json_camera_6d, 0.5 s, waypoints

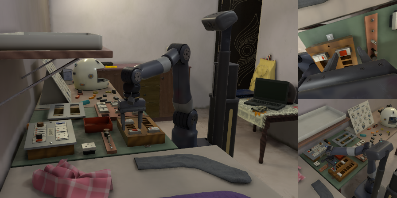R -75 119 1177, -1 97 25, -95 7 -32, 62. Base. Camera 462, 1 -97 -25
{"arm": {"position": [-0.075, 0.119, 1.177], "rotation": [0.324, 0.239, -0.915, -0.946, 0.067, -0.318], "gripper": 0.062}, "base": [0.000, 0.000, 0.000]}

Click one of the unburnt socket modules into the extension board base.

{"arm": {"position": [-0.159, 0.135, 1.128], "rotation": [0.934, 0.103, -0.342, -0.357, 0.231, -0.905], "gripper": 0.062}, "base": [0.000, 0.000, 0.000]}
